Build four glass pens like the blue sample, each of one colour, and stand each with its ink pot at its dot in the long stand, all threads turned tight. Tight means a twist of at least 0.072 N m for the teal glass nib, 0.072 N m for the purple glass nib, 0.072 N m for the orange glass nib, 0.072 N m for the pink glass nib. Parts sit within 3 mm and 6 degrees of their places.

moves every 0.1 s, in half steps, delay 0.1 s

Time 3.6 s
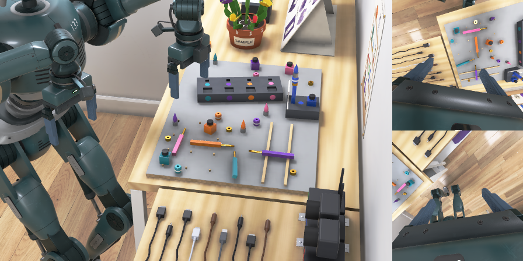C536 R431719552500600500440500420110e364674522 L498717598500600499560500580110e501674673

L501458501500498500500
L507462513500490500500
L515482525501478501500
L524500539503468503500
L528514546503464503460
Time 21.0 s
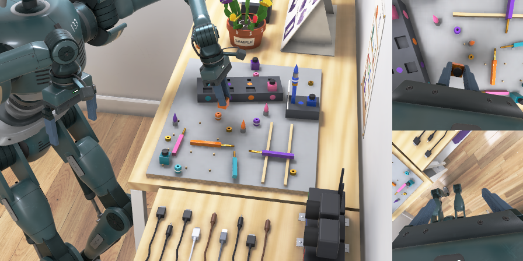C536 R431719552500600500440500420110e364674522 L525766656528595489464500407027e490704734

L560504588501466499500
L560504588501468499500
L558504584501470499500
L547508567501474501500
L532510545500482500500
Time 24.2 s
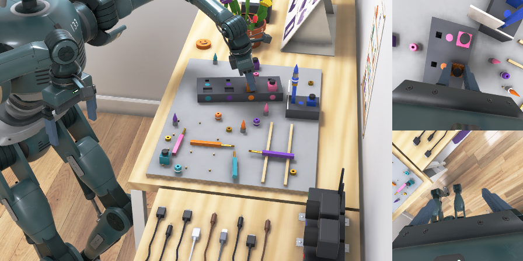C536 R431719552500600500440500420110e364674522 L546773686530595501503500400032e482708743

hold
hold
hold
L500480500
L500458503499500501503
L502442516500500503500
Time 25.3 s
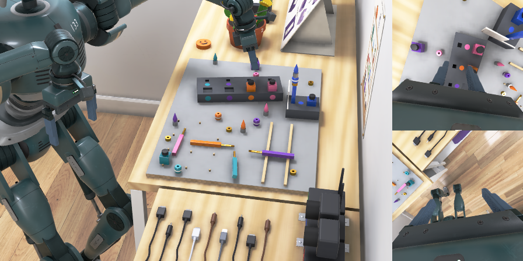C536 R431719552500600500440500420110e364674522 L548762705523597501505500400042e474710749

L514530607499498510500e476512513
L514530602500498508500e483514509
L510528585502498507500
L507528565500498506500
L504520537500498503500
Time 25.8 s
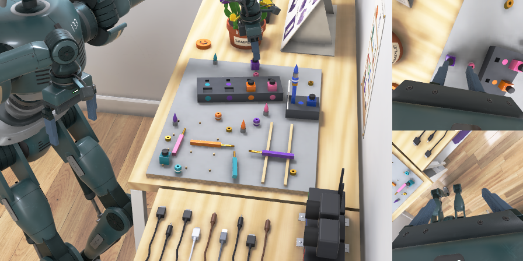C536 R431719552500600500440500420110e364674522 L551769728516599501506500400042e470712751

L502512516
hold
hold
L501500499
hold
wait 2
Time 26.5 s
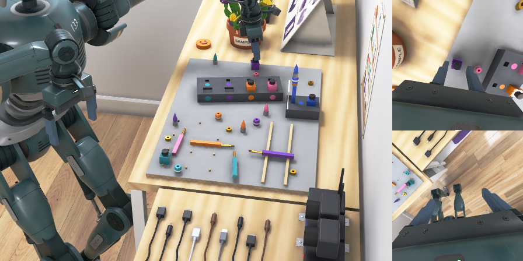C536 R431719552500600500440500420110e364674522 L551771732515599501507500400042e470712751

hold
L501508501
L501520501
L500532500
L500536500
L500530500
L500520500
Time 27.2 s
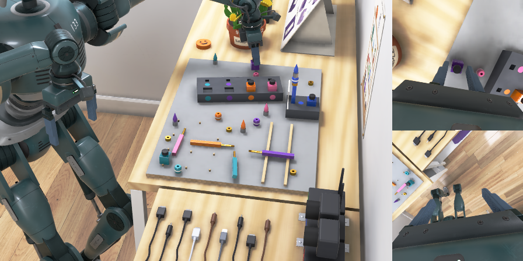C536 R431719552500600500440500420110e364674522 L552777732515599501507500400042e471711751

hold
hold
L500500500499500501460
L500500500500500503460
L500500500501500501460
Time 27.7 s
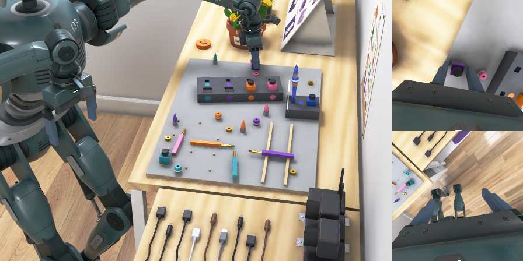C536 R431719552500600500440500420110e364674522 L552780732515599501507500400037e472711750

L500500500500500500468
hold
hold
hold
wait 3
L499480499
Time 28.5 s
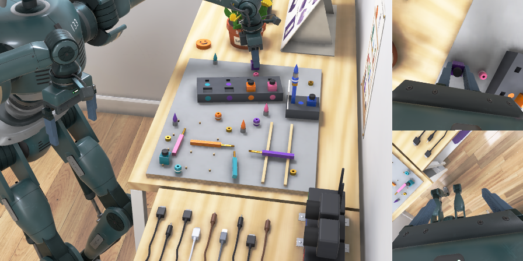C536 R431719551500600500440500420110e364674522 L552780732514599501507500400027e472711750

L497460494
L487446473500502500500
L475444448
L462458424500502500500
L453478408500502500500e496506502
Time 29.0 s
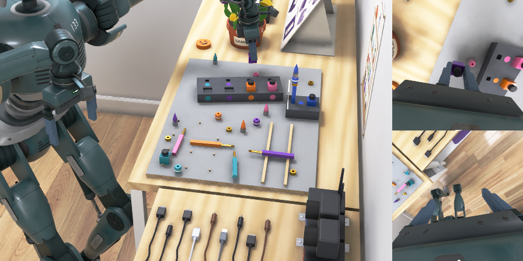C536 R431719552500600500440500420110e364674522 L548768724515599501506500400027e470711751

L448494398e507504496
L450502399500502503500e513498493
L447506399500504503500
L450504402
L456508419499502501500
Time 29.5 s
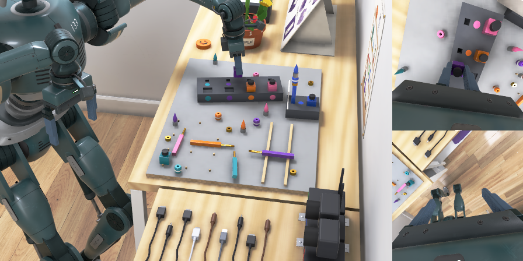C536 R431719552500600500440500420110e364674522 L534767697514599501504501400027e472711750

L467512436
L482512464500502500500
L494508486
L497504497
hold
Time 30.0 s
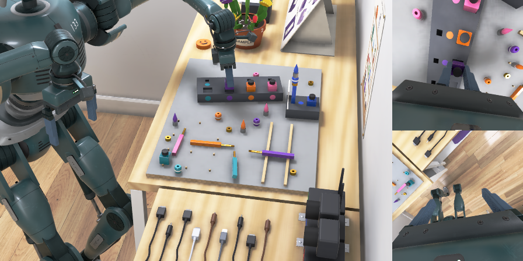C536 R431719552500600500440500420110e364674522 L528770686514599501502501400027e477709747

hold
L501500501
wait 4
L501502501
L501504501
L500506500
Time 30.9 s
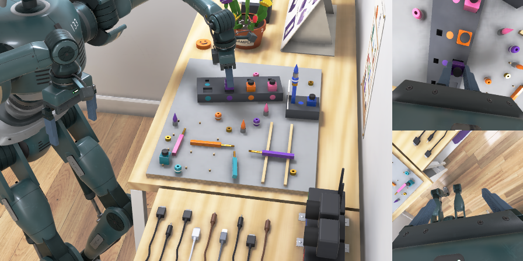C536 R431719551500600500440500420110e364674522 L528770686514599501502500400027e477709747

L500508500
L500508500
L500510500
L500512500
L500512500
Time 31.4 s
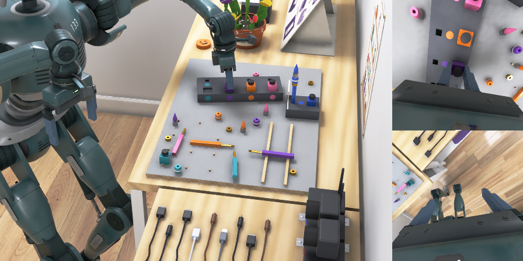C536 R431719552500600500440500420110e364674522 L528772686514599501502501400027e477709747

L500508500
L500504500
hold
hold
L500502500499500501512
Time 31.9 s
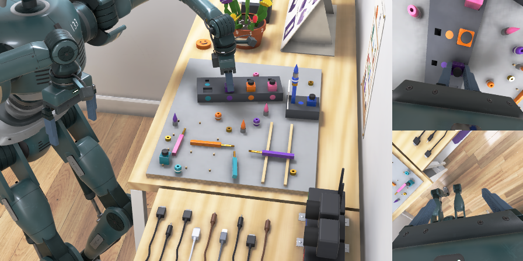C536 R431719552500600500440500420110e364674522 L528774686514599501502500400027e477709747

hold
hold
hold
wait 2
L500480500
L500460497500502500503
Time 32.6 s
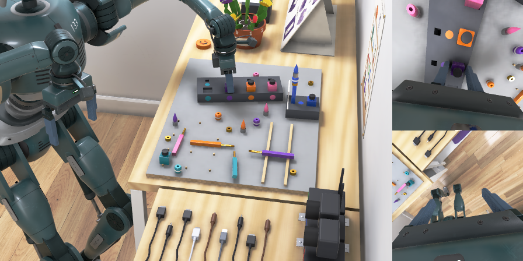C536 R431719552500600500440500420110e364674522 L528774686514599500502500400039e477709747

L493450485500516500500
L482452469500530500500
L472468454500536500500
L466484443500538500500
L466496440500536500500
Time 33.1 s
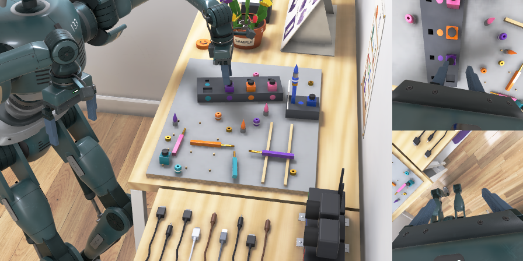C536 R431719552500600500440500420110e364674522 L525763680514599498484500401042e479708746

L465502439500536500500
L463504437500538500500
L463506437500540500500
L465506439499538501500
L463506440499536501500e530484463
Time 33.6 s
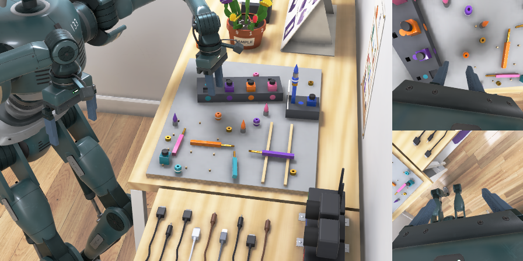C536 R431719552500600500440500420110e364674522 L515763663513599494451501413042e487706739

L465506439499536499500e533480460
L463506437499538499500
L462506439499538501500
L463506440499538501500
L462506439500538500500
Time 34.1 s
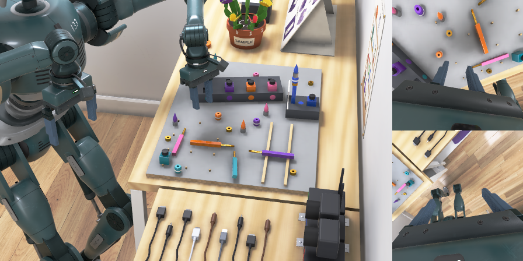C536 R431719551500600500440500420110e364674522 L505765646509599489424500435042e496702727

L463506437500538500500
L465506439499538501500
L463506440499538501500e524488437
L463506440500536500500e523486433
L465506439499538499500e518490429
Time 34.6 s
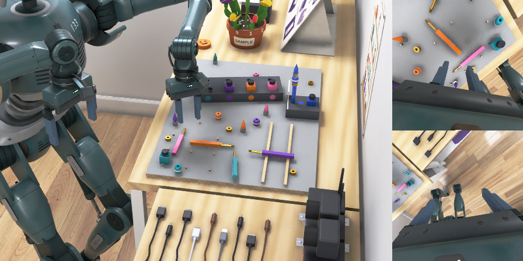C536 R431719552500600500440500420110e364674522 L494767628504599487405500470042e505699706

L465506439499538501500
L463506440499536501500
L463506440499536501500
L463508443500536500500
L471510450499532499500
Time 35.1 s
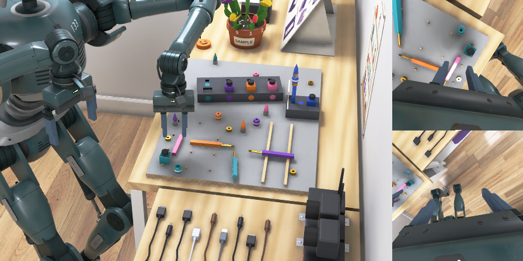C536 R431719552500600500440500420110e364675522 L485768613499599486400500501042e508698691

L476512461497526500500
L485510478499516501500
L496508490500508500500
hold
L500502500
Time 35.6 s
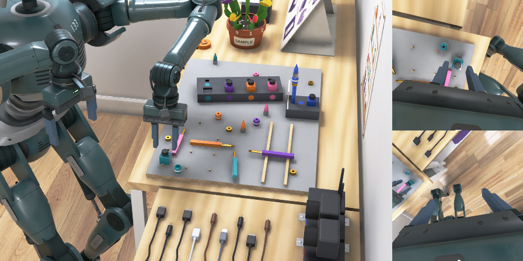C536 R431719552500600500440500420110e364675522 L480771604497599486402500521042e508700680

hold
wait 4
L499508501
L497520500
L497532500
L500536500500502500500
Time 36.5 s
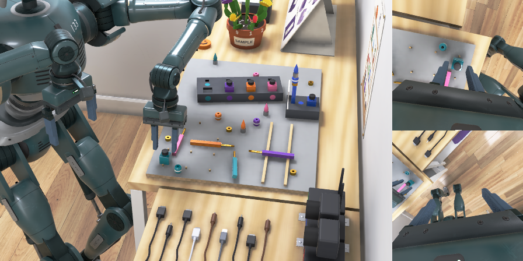C536 R431719552500600500440500420110e364675522 L479773604497599486402500521042e509701680

L500528500
L500518500
L500510500
hold
hold
